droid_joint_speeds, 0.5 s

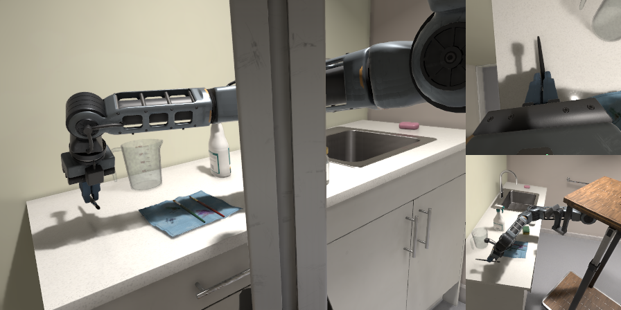R joints -28 80 -87 85 -130 84 74, 628 639 872, 41 32 -86, 63 -78 1, 8. Torso joints 244. Camera -78 274 1130, 97 4 -26, 2 -100 -8

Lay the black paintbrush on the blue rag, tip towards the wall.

[0.35, 0.01, 0.00, 0.37, 0.23, -0.31, -0.72, 1.00, 0.000]
